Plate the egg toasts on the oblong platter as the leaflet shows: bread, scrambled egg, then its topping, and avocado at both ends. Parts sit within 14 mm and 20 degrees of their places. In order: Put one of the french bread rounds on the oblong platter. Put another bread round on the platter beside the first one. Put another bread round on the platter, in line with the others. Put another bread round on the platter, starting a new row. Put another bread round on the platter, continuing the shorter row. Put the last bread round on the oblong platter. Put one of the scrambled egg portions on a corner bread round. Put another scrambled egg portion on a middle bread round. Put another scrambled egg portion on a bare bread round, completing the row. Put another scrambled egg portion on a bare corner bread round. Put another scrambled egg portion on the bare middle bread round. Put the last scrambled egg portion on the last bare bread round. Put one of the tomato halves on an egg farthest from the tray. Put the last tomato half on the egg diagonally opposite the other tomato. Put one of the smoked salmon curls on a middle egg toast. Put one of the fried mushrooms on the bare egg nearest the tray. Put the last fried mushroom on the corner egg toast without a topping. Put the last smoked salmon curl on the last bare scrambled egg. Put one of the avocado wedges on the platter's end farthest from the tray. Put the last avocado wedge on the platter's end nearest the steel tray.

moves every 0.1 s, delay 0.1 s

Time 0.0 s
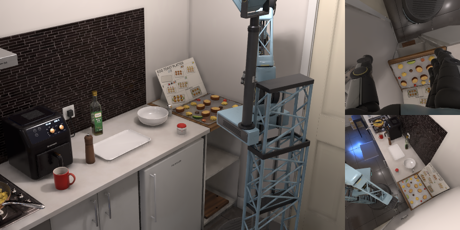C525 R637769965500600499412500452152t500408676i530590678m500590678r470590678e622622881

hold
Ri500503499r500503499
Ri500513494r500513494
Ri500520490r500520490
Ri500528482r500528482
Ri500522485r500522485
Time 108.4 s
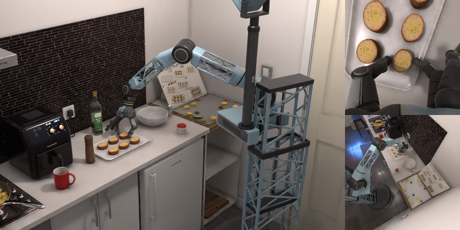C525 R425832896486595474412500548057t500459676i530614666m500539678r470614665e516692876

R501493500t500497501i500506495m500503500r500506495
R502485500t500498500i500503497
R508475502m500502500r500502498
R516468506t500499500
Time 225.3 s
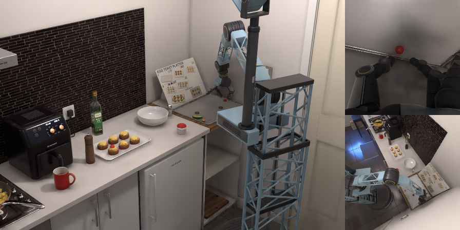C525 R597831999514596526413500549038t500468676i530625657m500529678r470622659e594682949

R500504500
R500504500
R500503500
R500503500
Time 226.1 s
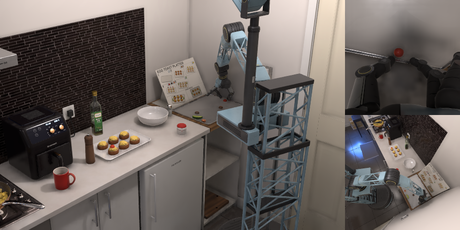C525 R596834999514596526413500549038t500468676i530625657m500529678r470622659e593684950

R495501500
R495500500
R495500499
R495500499
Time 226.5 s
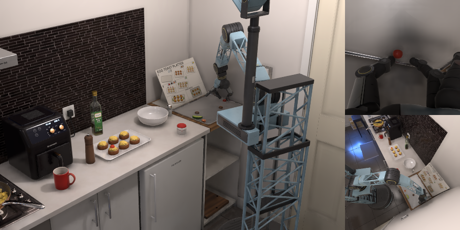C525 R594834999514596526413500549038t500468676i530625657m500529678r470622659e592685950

R495500499
R495500499
R495500499
R495500499
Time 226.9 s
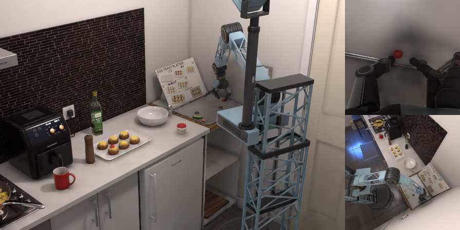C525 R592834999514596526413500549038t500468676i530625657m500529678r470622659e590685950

R496500499
R496500499
R496500499
R495499499
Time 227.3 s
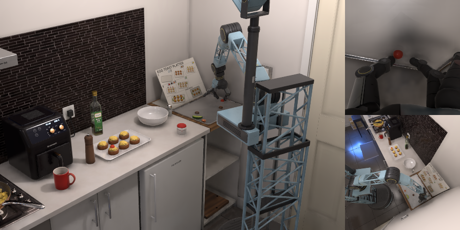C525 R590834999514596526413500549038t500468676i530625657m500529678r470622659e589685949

R495499500
R495500500
R495500499
R495500498
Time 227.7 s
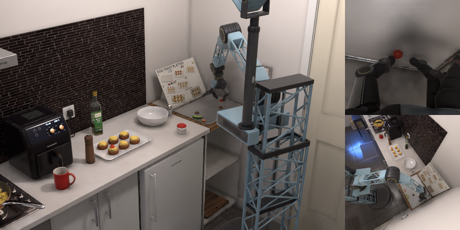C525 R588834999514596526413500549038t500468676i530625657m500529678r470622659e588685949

R495500499
R495500499
R495500499
R497500499
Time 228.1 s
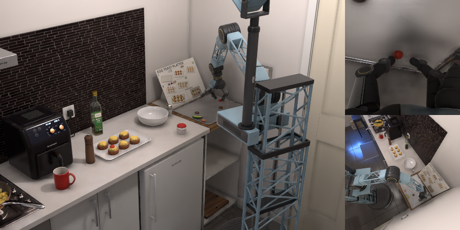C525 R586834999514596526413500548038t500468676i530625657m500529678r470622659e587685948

hold
R500500500
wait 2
R500493500
R501487500499499500500
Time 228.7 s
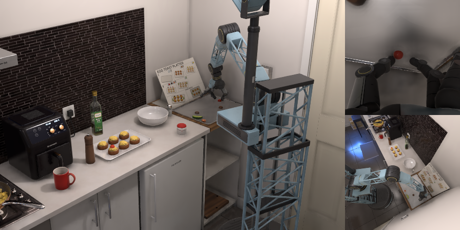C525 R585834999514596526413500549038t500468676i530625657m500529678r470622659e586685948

R502485498496497502500e514491500
R503489497492495504500
R505494497489493505500
R505497497487492506500
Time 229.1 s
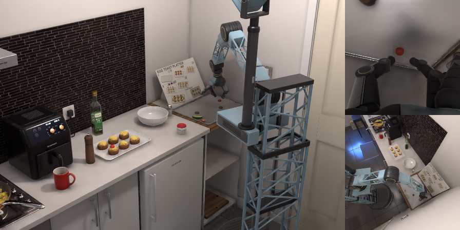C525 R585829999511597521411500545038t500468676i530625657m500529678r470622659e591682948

R505499497487493506500
R504500497489494505500
R502502497492495504500
R501503498494497503500
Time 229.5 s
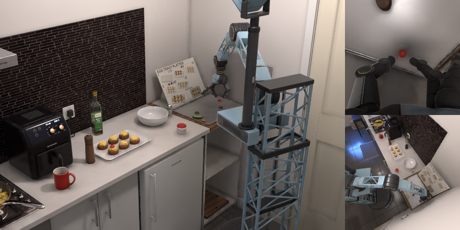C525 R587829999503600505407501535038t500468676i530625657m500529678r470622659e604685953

hold
hold
hold
hold
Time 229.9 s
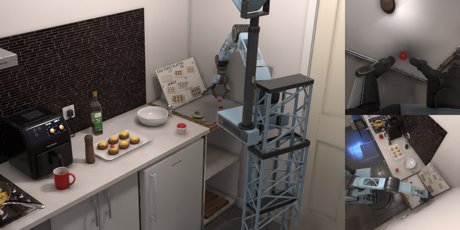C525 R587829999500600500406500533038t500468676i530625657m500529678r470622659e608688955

R500501500
R500502500
R500504501
R500505501
